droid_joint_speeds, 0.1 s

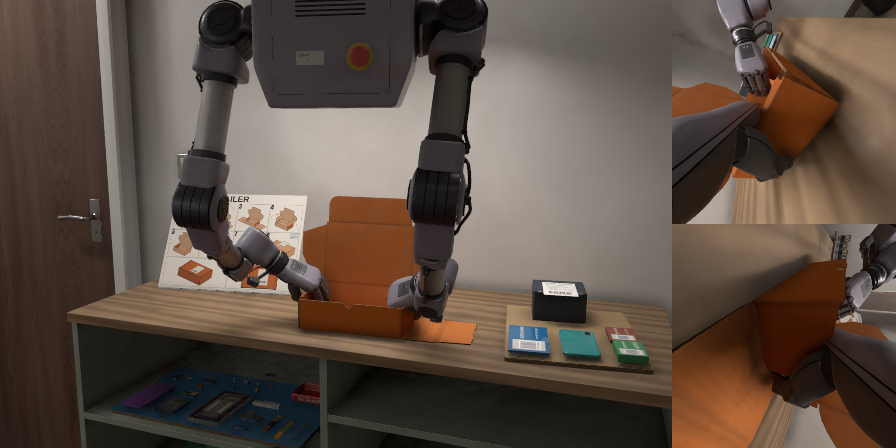R joints -34 -6 80 -83 25 -13, 272 -130 22, 76 -20 -62, 17 98 -11, 0, tips 16 37 124, 21 50 125, 5 50 124, -11 50 122, -28 48 109. L joints -19 7 80 -115 57 41, 293 117 23, 43 -13 -89, 13 99 -8, 4, tips 14 -41 123, 22 -60 124, 5 -61 125, -12 -61 122, -31 -63 109. Torso joints 698. Base. Camera -1231 -191 498, 97 16 -17, 16 -99 -1

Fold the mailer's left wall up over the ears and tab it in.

[0.00, 0.00, 0.00, 0.00, 0.00, 0.00, 1.00, 0.000, 0.000, 0.000, 0.000, 0.000, 0.000, 0.000, 0.000, 0.000, 0.000, 0.000, 0.000, 0.000, 0.000, 0.000, -0.24, -0.12, 0.01, 0.40, -0.48, -0.92, 1.00, 0.000, 0.000, 0.000, 0.000, 0.000, 0.000, 0.000, 0.000, 0.000, 0.000, 0.000, 0.000, 0.000, 0.000, 0.000, 0.000, 0.000, 0.000, 0.00]
